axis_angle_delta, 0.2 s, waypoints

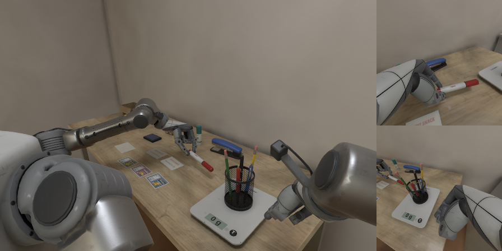R 174 -544 921, 22 50 -84, 76 -62 -17, 0, tips 22 48 87, 18 52 135, 7 47 80, -11 43 71. L 558 -346 868, -30 -34 -89, -65 76 -7, 4, tips 16 -36 134, 17 -64 135, 7 -48 68, -11 -47 60. Camera -180 -421 1255, 93 10 -35, 9 -100 -4

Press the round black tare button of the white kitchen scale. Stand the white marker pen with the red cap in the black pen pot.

right position: 0.0 0.0 0.0; rotation: 0.20 -0.98 -0.09 0.6; thumb: 0.0 0.0 0.0; index: 0.0 0.0 0.0; middle: 0.0 0.0 0.1; ring: 0.0 0.0 0.0
left position: -2.5 -1.7 5.9; rotation: -0.09 -0.82 -0.57 16.6; gripper: 0.0; thumb: 0.0 -1.0 -0.3; index: 0.1 0.9 -0.3; middle: 0.0 0.0 0.0; ring: 0.0 0.0 0.0
